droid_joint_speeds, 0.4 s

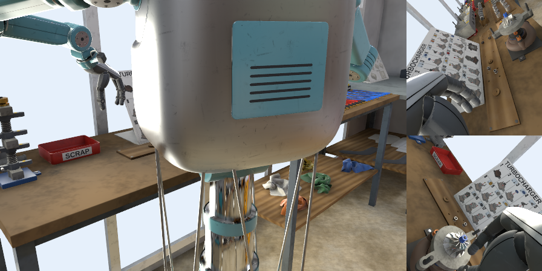R joints 21 50 -25 122 58 -71 -2, 403 -216 203, 0 0 -100, 72 70 0, 9, tips 15 29 125, 15 64 125, 6 43 74. L joints 73 65 -90 121 64 -43 16, 409 205 202, 0 0 -100, -70 72 0, 62, tips 15 -8 124, 24 -85 126, 7 -86 125. Torso joints 456. Base. Camera -616 320 406, 88 -36 -30, -38 -93 0

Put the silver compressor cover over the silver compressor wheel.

[-0.01, 0.01, 0.01, 0.00, 0.01, 0.01, 0.00, 0.90, 0.000, 0.000, 0.000, 0.000, 0.000, 0.000, 0.000, 0.000, 0.000, 0.00, 0.00, 0.00, 0.01, -0.01, -0.01, 0.01, 0.35, 0.000, 0.000, 0.000, 0.000, 0.000, 0.000, 0.000, 0.000, 0.000, 0.000, 0.001, 0.240, -0.286]
